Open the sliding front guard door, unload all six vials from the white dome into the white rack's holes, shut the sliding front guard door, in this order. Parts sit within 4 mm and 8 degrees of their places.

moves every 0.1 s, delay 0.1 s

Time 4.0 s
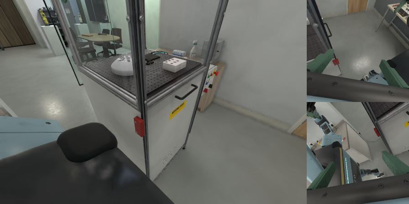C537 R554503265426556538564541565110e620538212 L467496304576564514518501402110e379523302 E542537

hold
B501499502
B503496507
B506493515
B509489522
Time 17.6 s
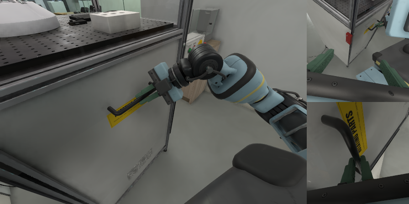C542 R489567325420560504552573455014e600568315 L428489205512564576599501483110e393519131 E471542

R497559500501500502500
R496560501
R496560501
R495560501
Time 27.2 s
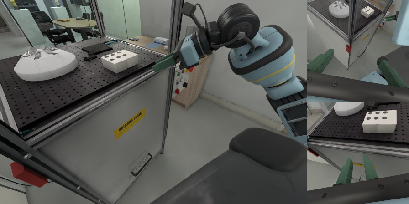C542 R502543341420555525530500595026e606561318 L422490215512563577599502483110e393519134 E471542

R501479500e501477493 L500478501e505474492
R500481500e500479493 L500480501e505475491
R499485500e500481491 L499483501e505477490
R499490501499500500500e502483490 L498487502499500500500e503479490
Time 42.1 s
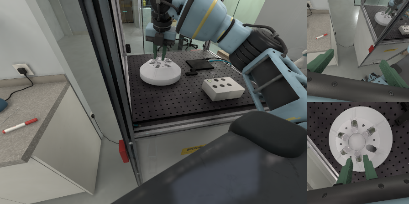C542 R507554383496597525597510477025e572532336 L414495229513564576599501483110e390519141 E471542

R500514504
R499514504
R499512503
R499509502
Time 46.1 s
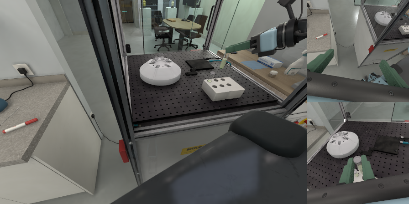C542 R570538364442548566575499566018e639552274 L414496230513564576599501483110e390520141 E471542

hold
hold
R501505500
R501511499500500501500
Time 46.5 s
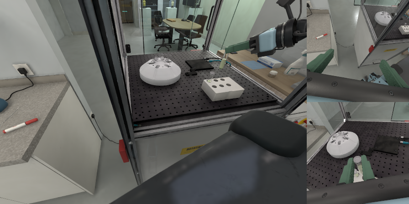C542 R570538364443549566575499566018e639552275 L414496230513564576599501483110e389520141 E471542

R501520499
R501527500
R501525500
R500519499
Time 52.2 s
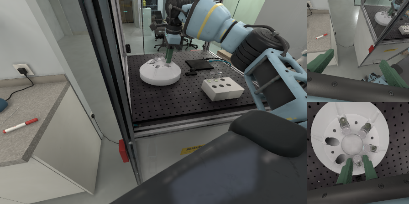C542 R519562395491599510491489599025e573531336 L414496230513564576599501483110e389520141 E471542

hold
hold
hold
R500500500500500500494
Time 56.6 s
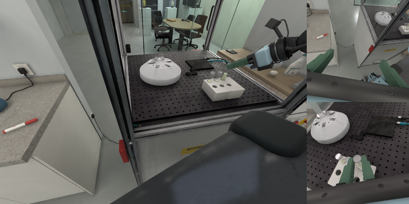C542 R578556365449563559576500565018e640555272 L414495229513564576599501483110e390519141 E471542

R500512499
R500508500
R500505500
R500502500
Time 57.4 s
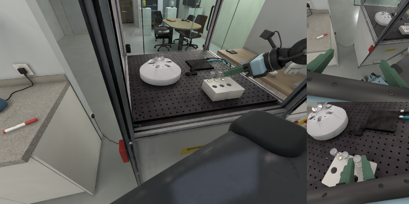C542 R578562365449563559576500565018e640555269 L414495229513564576599501483110e390519141 E471542

hold
hold
hold
hold
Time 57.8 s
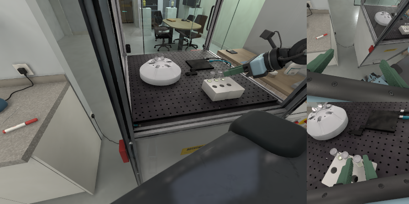C542 R578562365449563559576500565025e640555269 L414495229513564576599501483110e390519141 E471542

R501496500
R501489500
R499483500
R495479500499501499500
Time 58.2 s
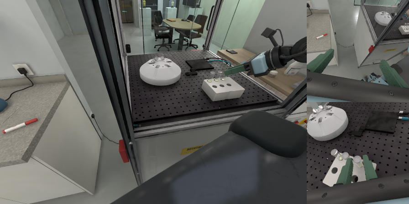C542 R579560365449562559576500565025e640555270 L414495229513564576599501483110e390519141 E471542

R487482503497504498500
R476490507495510497500
R467497510491517495500
R464499512487523494500
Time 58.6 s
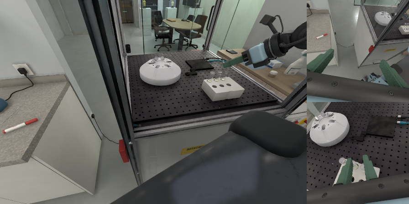C542 R573553366455566560580501560025e638551278 L414495229513564576599501483110e390519141 E471542

R463499513485528494500
R462498513484531495500
R461498512483531497500e447477565
R461498512483531499500
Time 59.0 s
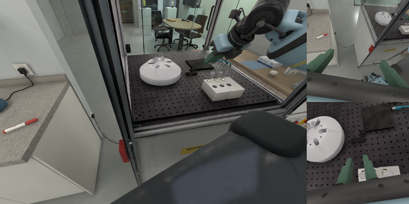C542 R557552372484582555597503524025e624542305 L414495229513564576599501483110e390519141 E471542

R462497512483532501500
R462499512483532504500
R462499512484531506500e448479526
R461500512485530508500e453474517
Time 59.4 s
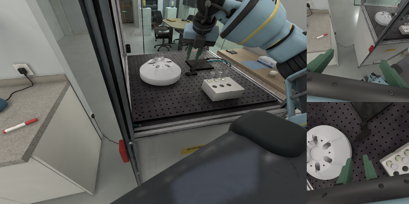C542 R540552377503594534597506475025e600534326 L414496230513564576599501483110e390519141 E471542

R462498512486531510500e457479512
R462498512488531512500
R462500513489531514500
R461501513491531515500
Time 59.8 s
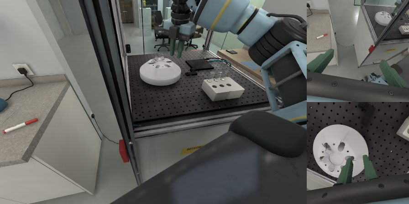C542 R523551382499599511574508433025e580525333 L414496230513564576599501483110e390519141 E471542

R462504513493529515500
R462507512495524513500
R467507510498517510500
R474506508499509506500
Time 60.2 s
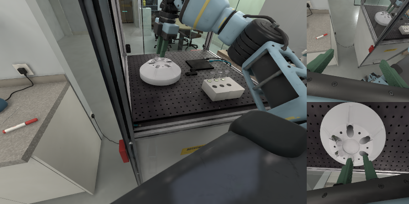C542 R506553388480598502538510408025e567527335 L414495230513564576599501483110e390519141 E471542

R485504505
R494503502
hold
hold
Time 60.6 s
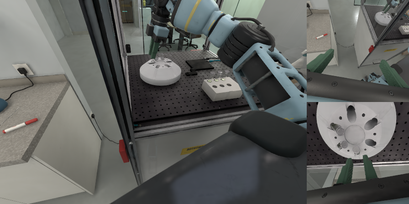C542 R499555390475597503530510405025e562528336 L414495229513564576599501483110e390519141 E471542

hold
hold
R501505501501500501500
R502510501
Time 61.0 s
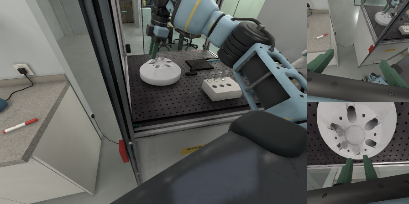C542 R499555390475597503530511405025e563528336 L414495230513564576599501483110e390520141 E471542

R504513502501501501500
R503512503
R502511502
R501508501
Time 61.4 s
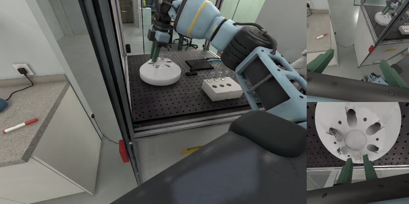C542 R500559391474596505529513405025e566531336 L414495230513564576599501483110e390520141 E471542

hold
hold
R500500500500500500488
hold
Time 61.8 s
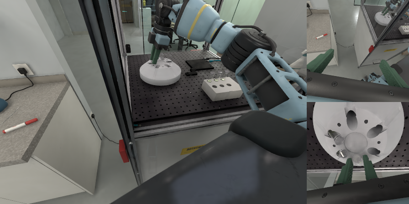C542 R500561391474596505529513405025e566532337 L414495229513564576599501483110e390520141 E471542

R500500500
hold
hold
R500500500500500500494
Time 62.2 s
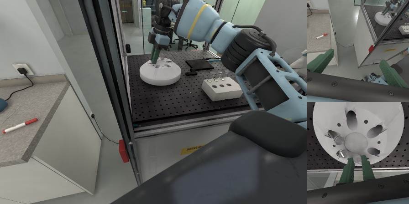C542 R500561391474596505529513405018e566532337 L414495230513564576599501483110e390519141 E471542

hold
hold
R503497501
R507493502
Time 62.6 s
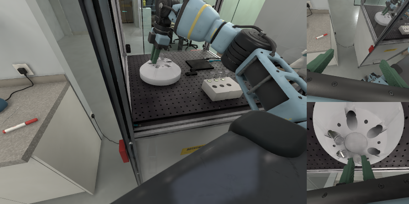C542 R500561391474596505529513405018e566532337 L414495230513564576599501483110e390519141 E471542

R512488502
R516484503
R521479504
R524474504
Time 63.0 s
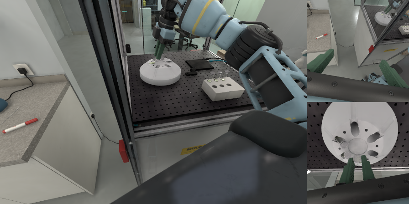C542 R506556393474596505529513405018e568530336 L414495229513564576599501483110e390519141 E471542

R522469502500497499500
R518468499500494497500
R516474495501487494500
R518483492503479491500
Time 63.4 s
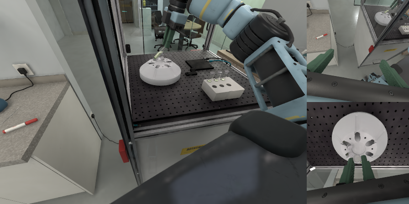C542 R515543393476597504536512407018e569524334 L414495229513564576599501483110e390520141 E471542

R521489490505472488500e506488495
R522493487507468487500e517485492
R522495483508467488500e527484489
R523496481509467490500e534489488
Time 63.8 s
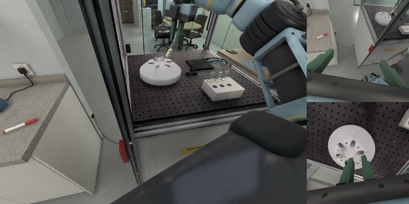C542 R526538386494600507577509437018e575516330 L414495229513564576599501483110e390519141 E471542

R523496479510466491500e539495486
R523497477511466492500e543501484
R524497474513466495500e547508483
R526497472513467497500
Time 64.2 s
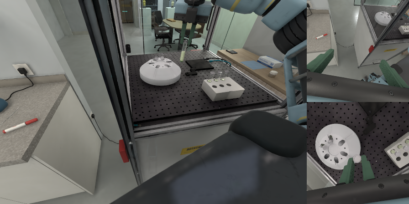C542 R534537378498598522598506479018e589515326 L414496230513564576599501483110e390520141 E471542

R528498471513467498500
R530498470513466500500
R532499469513466502500
R534500470513467504500
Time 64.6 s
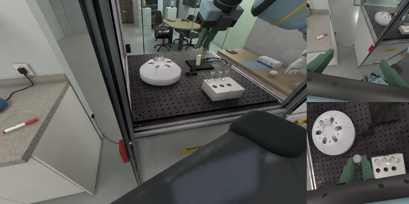C542 R547536365485591539595503530018e611525316 L414495229513564576599501483110e390520141 E471542

R535503472511472504500
R534505475508478504500
R526505482504487503500
R517504489501494501500
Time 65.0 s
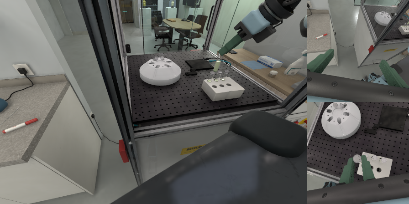C542 R562538353464583543577500564018e628542300 L414495229513564576599501483110e389520141 E471542

R508503495500498500500
hold
hold
hold
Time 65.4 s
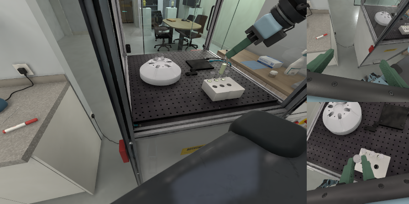C542 R565539351463582542575500566018e631546295 L414495229513564576599501483110e390519141 E471542

R500505500
R499512499
R499521499
R500527499
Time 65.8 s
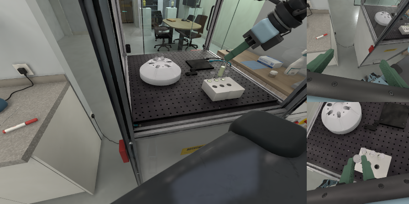C542 R565542351463582543575500566018e632547294 L414495229513564576599501483110e390519141 E471542

R500525500499500501500
R500519500
R500515500
R500514499
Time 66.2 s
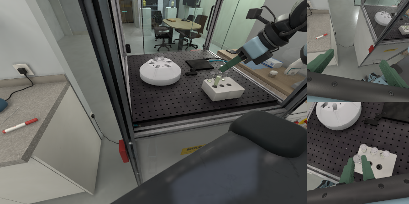C542 R565552351462583542575501566018e634551289 L414495229513564576599501483110e390519141 E471542

R500516499
R500518500e503508493
R500517500e503508494
R500513500e502506495
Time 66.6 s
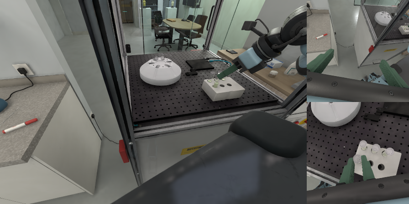C542 R565559351462583542575501566018e635553286 L415495229513564576599501483110e390519141 E471542

R500507500e502502497
R500505500e501501499
Re501500499
R500501500
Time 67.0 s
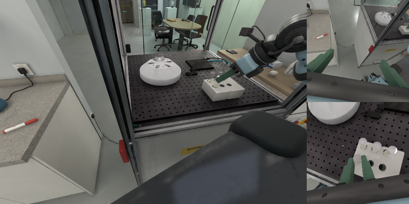C542 R565562351462583542575501566018e636555284 L414495229513564576599501483110e390519141 E471542

hold
hold
R500500500500500500510
R500500500500500500507
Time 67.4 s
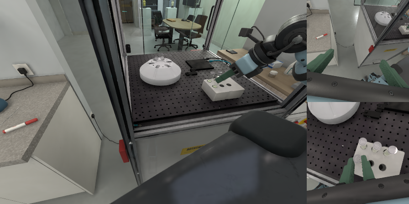C542 R565563351462583542575501566019e636555284 L414496230513564576599501483110e390519141 E471542

hold
hold
hold
hold
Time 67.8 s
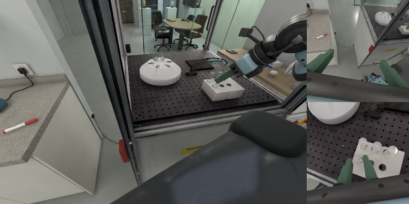C542 R565563351462583542575501566025e636556284 L414495230513564576599501483110e390520141 E471542

R500499500
R500492499
R500484500
R497480503500499499500
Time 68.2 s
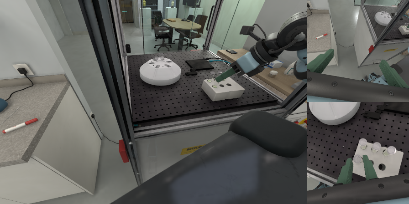C542 R565560351462582542575501566025e636555285 L414495229513564576599501483110e390520141 E471542

R493480507499496498500
R485486515497489496500
R478494523495481492500
R474499527494474488500
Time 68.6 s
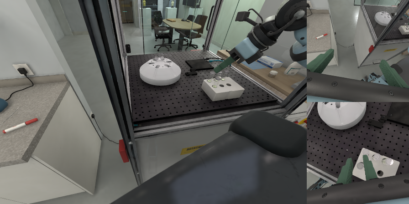C542 R559553357462587532564499577025e630545298 L414495230513564576599501483110e390520141 E471542

R473498528494469486500
R473498528495467485500e460466543
R474498527497467484500e456468538
R474497527500466484500e452471534
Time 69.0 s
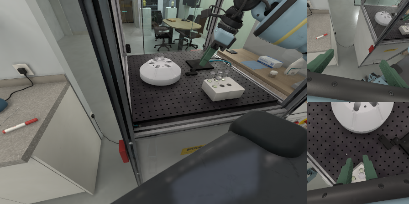C542 R549552368471595511526497597025e618534312 L414495229513564576599501483110e390519141 E471542

R474498527502466484500
R473497527505467484500
R474500527507467484500
R474498528509466486500
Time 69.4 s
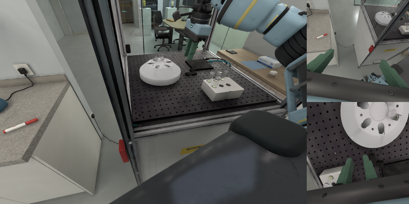C542 R537552380491599505474493596025e596524326 L414496230513564576599501483110e389520141 E471542

R474498528510466487500
R474500528512467489500
R474502528513467490500
R474505528513470492500
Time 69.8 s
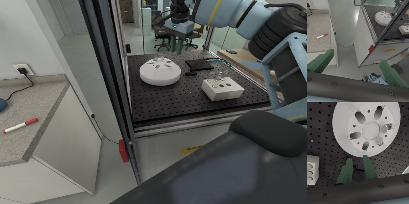C542 R525551392504598519429489570025e579520331 L414496230513564576599501483110e390520141 E471542

R474507527511475495500
R479507522507484497500
R486506515504493499500
R494503508
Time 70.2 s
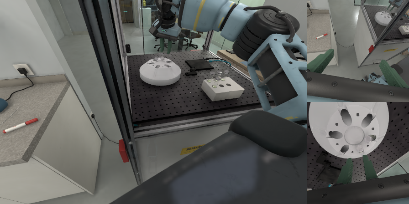C542 R515554402503594533411488543025e569521333 L414496230513564576599501483110e390520141 E471542

hold
R500500500
hold
R500501500500499500500
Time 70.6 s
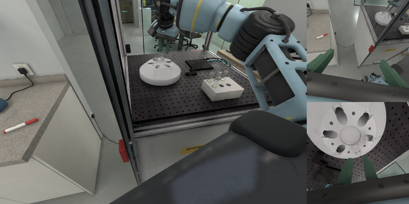C542 R514554403502594534410487543025e567522334 L414496230513564576599501483110e389520141 E471542

R499505500e501498500
R499510499500500499500
R498512498
R497512498
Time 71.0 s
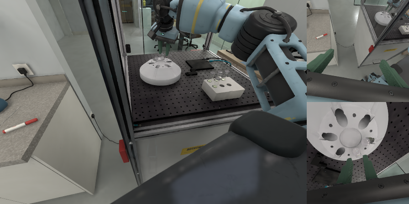C542 R514557403503594534410488542025e568521334 L414495229513564576599501483110e390519141 E471542

R498512498
R498510499
hold
hold
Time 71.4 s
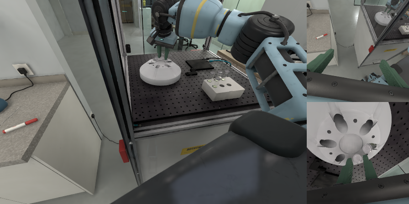C542 R513561402503594534410488542025e568523334 L414495229513564576599501483110e390519141 E471542

R500500499500500500488
hold
R500500500
hold
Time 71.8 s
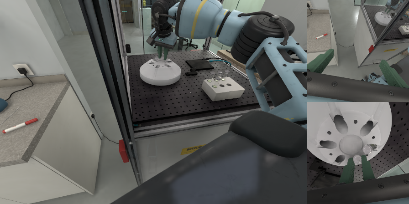C542 R513561402503594534410488542018e569523334 L414495229513564576599501483110e390519141 E471542

hold
R500500500500500500494
hold
hold
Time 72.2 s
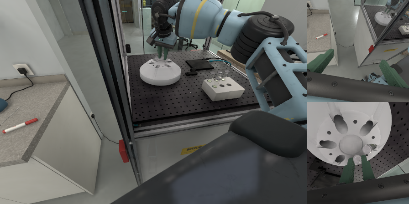C542 R513561402503594534410488542018e569523334 L414495229513564576599501483110e390519141 E471542

R499497497
R498493493
R496488489
R495484485
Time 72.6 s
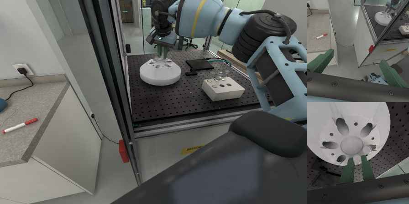C542 R512559400503594534410488542018e569522334 L414495229513564576599501483110e390519141 E471542

R492478479
R492474477
R496471480499502500500
R502469486498506500500
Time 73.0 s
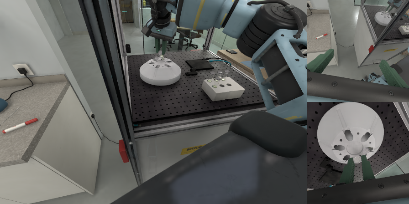C542 R509549391503594534410488542018e570518332 L414495229513564576599501483110e390519141 E471542

R509474489495512502500
R516482489492519504500
R522489489490527506500
R526493488489532508500e512496496
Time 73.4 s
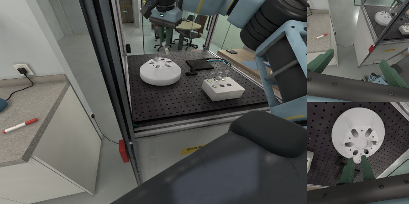C542 R514539386506597525422489562018e569513330 L414495229513564576599501483110e390519141 E471542

R530495487490534510500e522493493
R533495486491535511500e531497491
R535496485492534512500e537503491
R537497485494534513500
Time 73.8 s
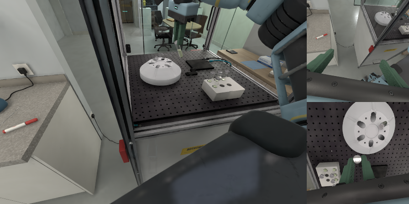C542 R527537380498600508465492593018e578512328 L414495229513564576599501483110e390520141 E471542

R539499484495534514500
R540497482497534515500
R541498479500534515500
R542499476502534514500
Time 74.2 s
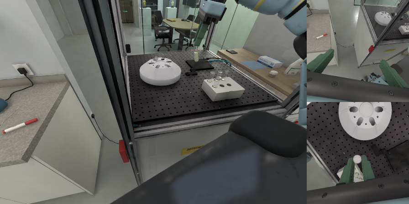C542 R544536373480598508517495598018e600518321 L414495230513564576599501483110e390520141 E471542

R542499473503534514500
R542499472504533514500
R539502472505528511500
R534505473504521507500
